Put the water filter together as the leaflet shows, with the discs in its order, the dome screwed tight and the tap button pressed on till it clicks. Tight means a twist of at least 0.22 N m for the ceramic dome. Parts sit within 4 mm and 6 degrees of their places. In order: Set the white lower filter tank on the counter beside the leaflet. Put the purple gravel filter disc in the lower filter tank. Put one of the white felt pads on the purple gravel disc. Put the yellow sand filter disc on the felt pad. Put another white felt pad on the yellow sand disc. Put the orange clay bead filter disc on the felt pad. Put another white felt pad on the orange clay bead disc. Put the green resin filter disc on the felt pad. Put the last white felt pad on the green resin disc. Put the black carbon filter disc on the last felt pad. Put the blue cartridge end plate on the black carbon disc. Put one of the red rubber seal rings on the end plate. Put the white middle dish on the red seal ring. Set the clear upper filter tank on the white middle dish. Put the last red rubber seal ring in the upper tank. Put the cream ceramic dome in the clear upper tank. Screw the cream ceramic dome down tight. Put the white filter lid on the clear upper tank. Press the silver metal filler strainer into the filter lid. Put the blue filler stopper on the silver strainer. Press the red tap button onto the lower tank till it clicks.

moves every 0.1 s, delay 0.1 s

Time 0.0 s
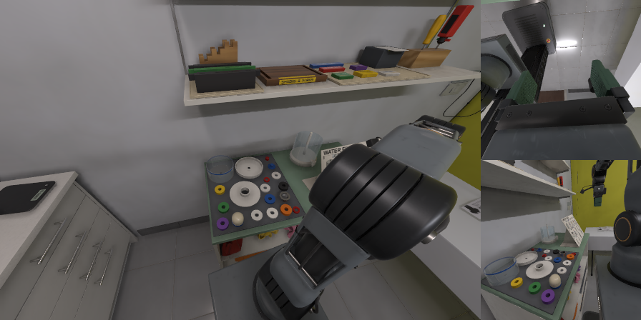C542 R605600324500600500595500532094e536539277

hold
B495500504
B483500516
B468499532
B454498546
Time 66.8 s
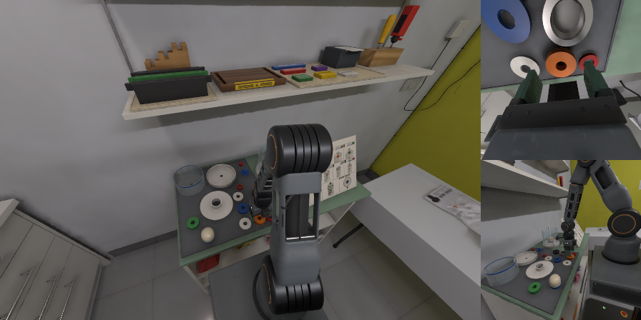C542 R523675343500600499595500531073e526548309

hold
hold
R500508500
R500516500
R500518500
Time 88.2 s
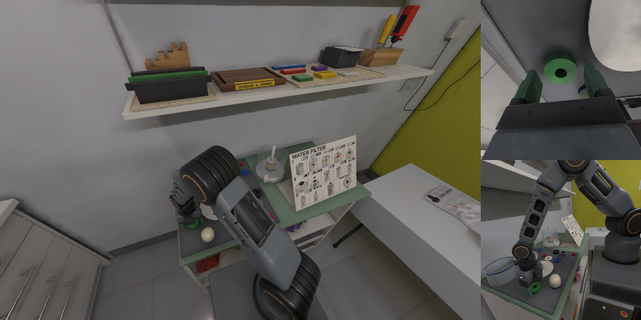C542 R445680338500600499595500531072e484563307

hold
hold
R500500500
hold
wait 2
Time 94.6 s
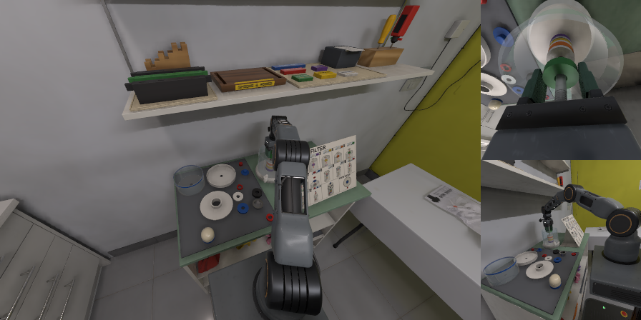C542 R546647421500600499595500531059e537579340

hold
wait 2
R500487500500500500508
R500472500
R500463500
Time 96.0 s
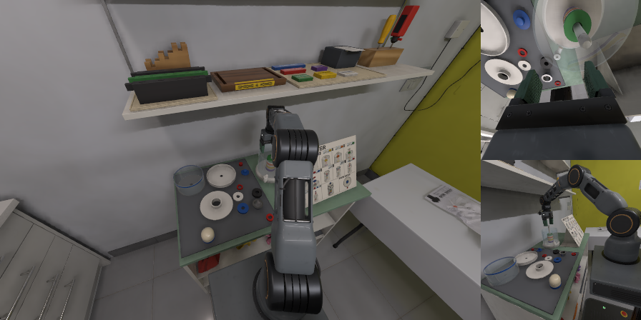C542 R536630408500600500598500518073e531561327

R463525467500519500500
R465527470500519500500
R466529472500519500500
R467532473500520500500
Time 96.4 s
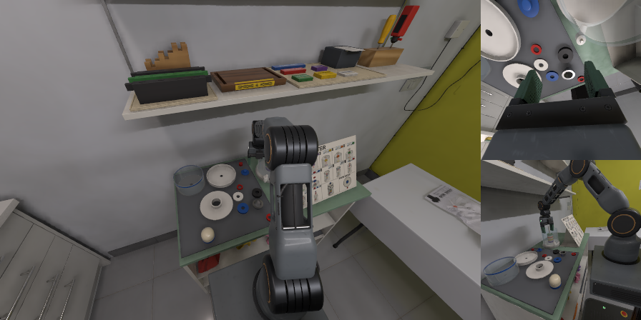C542 R520641394501600500600499492073e525554319

R468534473500520500500
R469538475500519501500
R470542477500517501500
R475545480499515500500
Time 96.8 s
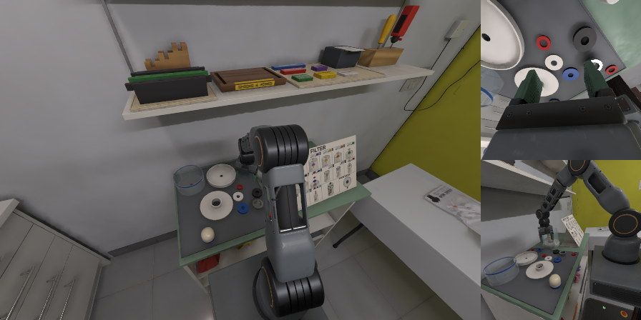C542 R506655384501600500593499464073e519554318

R481545485500512500500
R489537491500508501500
R495526496
R499513499
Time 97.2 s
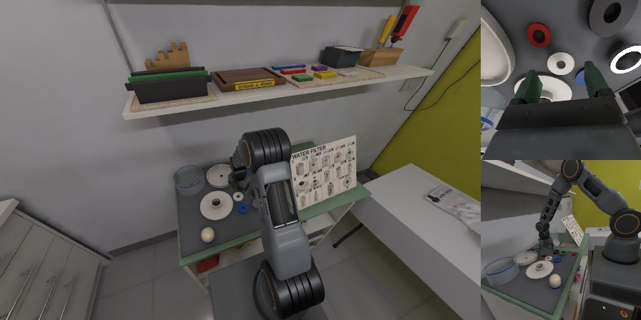C542 R498673377501600500585499448073e514560324

hold
R500500500
hold
hold
R500508500
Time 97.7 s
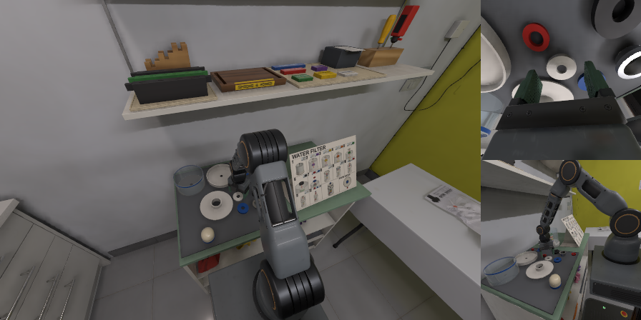C542 R498676377500600499585500448073e513562325

R501516499
R501518500
R500514500
R500507500
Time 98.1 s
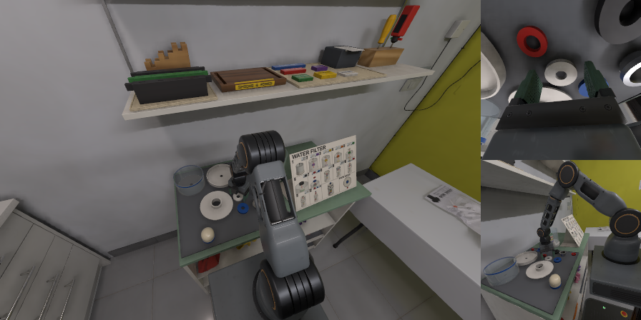C542 R498682377500600499585500448073e512565328

hold
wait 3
R500500500500500500472
hold
hold
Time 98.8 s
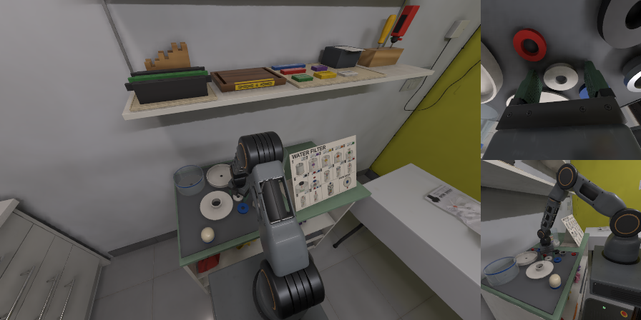C542 R498683377500600499585500448073e512566329

hold
hold
hold
hold
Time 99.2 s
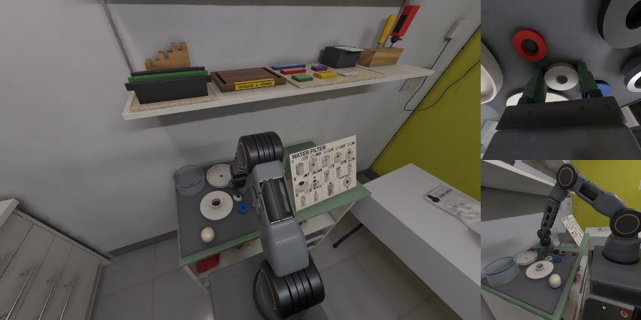C542 R498683377500600499585500448054e512566329

hold
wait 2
R501486501500499500500
R503471503500496500500
R510457509500492500500
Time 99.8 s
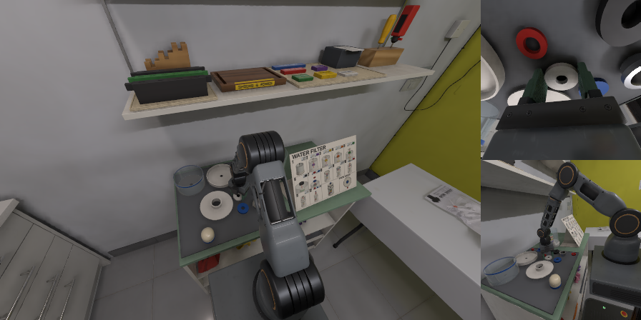C542 R498680377500600500586500449053e513565328

R518452514500489500500
R524451520500486500500
R527454523500483499500
R530457526499482499500
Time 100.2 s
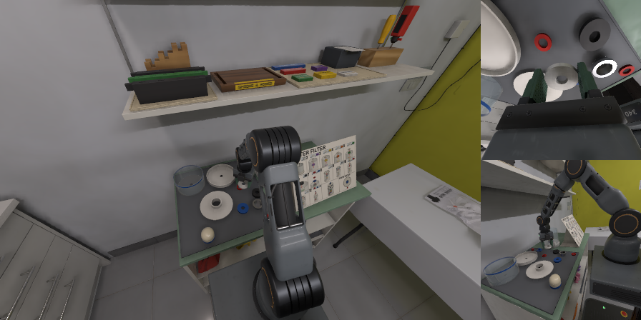C542 R506660383500600500593500464053e518556321

R532460527499481499500
R534463529500481500500
R534465530500480500500
R535467532500481500500
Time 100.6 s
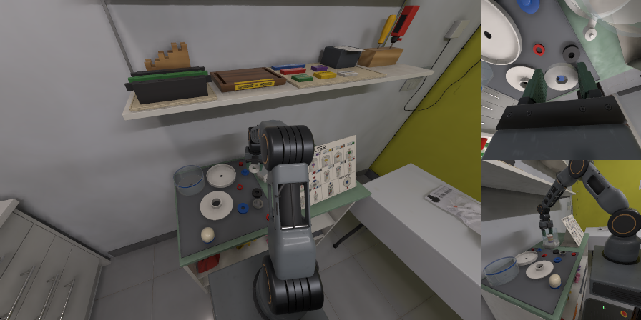C542 R520643395500600499600500491053e524555320

R536468533500481500500
R537471535500482500500
R537475537500484499500
R534484538500487499500
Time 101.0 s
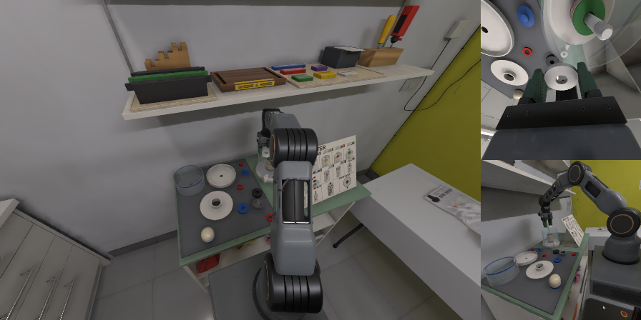C542 R535630409500600499598500518053e530560326

R529493536501490500500
R519505528501494500500
R509512518501497500500
R501510509
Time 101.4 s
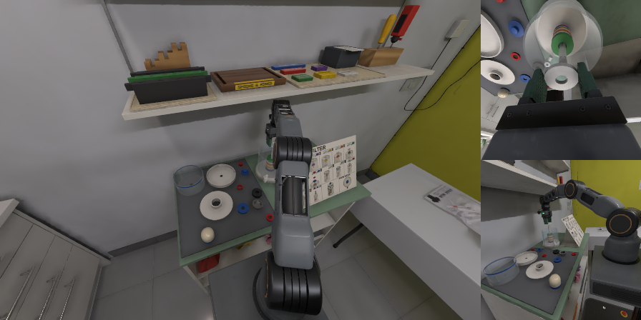C542 R545629421500600499595500531053e536574337

hold
hold
hold
hold
hold
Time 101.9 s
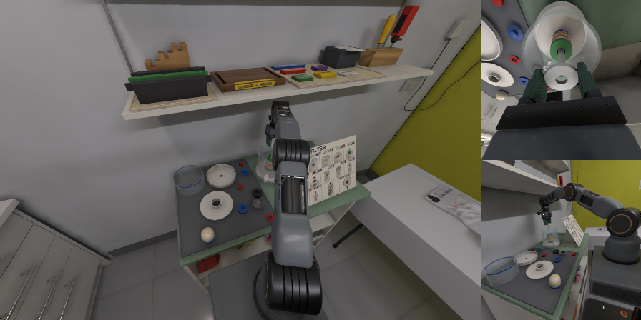C542 R545630423500600500595500531053e536577339

R500504499499500500500
R500508499
R500512499
R500514500
R500522500
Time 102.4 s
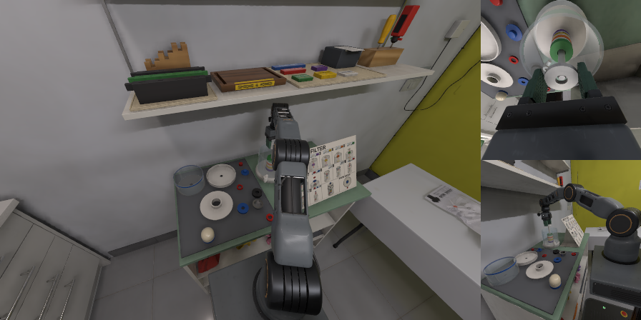C542 R545633423500600499595500531053e536578339

R500530500
R500530500
R500524500
R500513499
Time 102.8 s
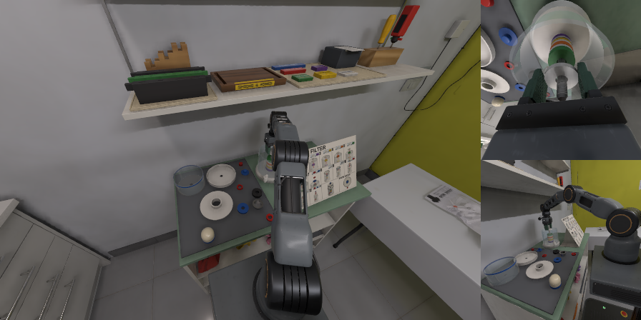C542 R545644423500600499595500531053e536580340

hold
R500499500
hold
R500500500500500500514
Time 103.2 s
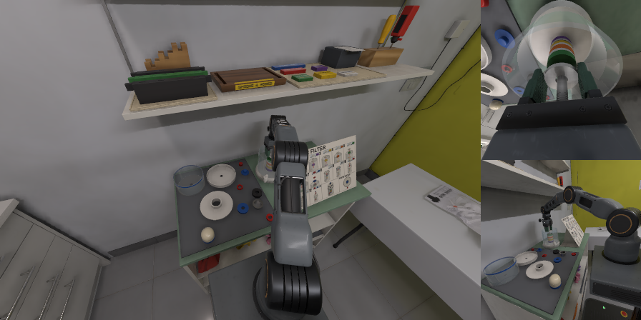C542 R545647423500600499595500531053e536580341

R500500500500500500512
hold
hold
hold
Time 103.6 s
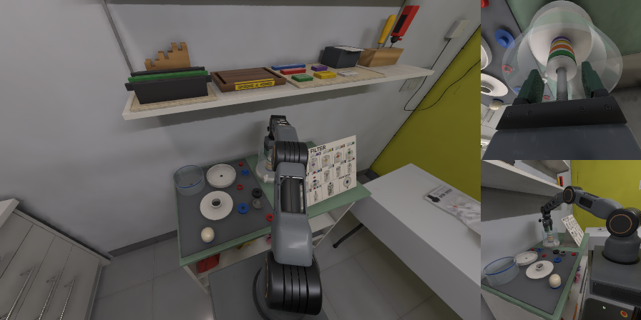C542 R545647423500600499595500531066e536580341

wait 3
R500486500500500500508
R500472500
R500463500
R500465499
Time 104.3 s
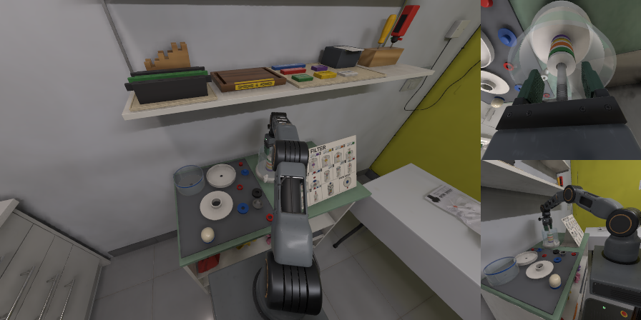C542 R545642423500600499595500531066e536579340

R500470494
R500477486
R497486472
R492495460
